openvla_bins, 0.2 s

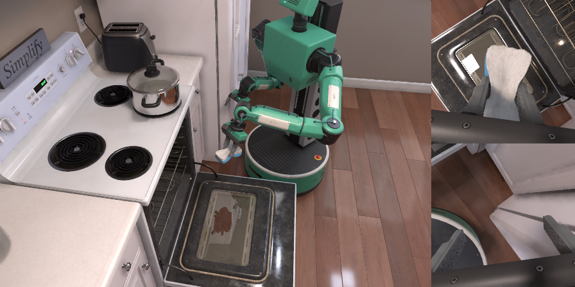R 114 -213 2104, -37 65 66, -78 -61 16, 110. L 57 36 1521, -28 83 48, -59 -54 60, 37. Camera 1898, -3 -73 -68

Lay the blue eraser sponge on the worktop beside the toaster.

128 128 128 128 128 128 255 127 125 129 128 128 128 81
